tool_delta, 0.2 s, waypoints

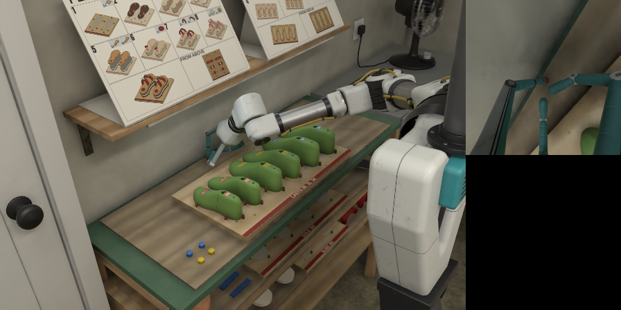R -115 763 1237, -48 76 44, 57 65 -51, 9, tips 0 0 200, 14 8 146, -14 8 146. Base. Camera 785, -3 53 85, 100 5 0

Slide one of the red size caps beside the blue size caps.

R449503503499500500503t500503499i500500500m500500500 B500500500
